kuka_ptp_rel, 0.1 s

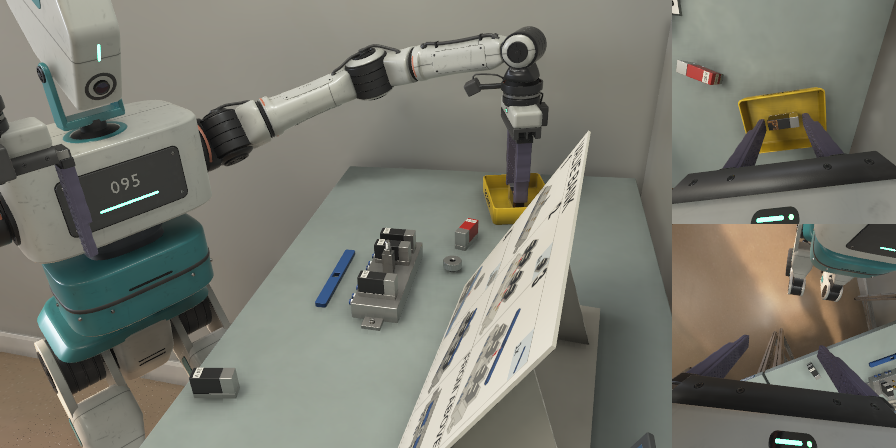R joints 155 40 -116 103 -40 100 -124, 340 -190 193, 0 0 -100, 0 100 0, 128. L joints 124 63 -120 50 101 -100 29, 463 611 42, 1 0 -100, -71 70 -1, 68. Torso joints 199. Base. Camera 1043 -260 532, -70 53 -47, 64 76 -9

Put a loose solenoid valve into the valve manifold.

L: PTP_REL {A1 0.48, A2 -0.94, A3 0.49, A4 -1.57, A5 -0.27, A6 -1.26, A7 -0.67}
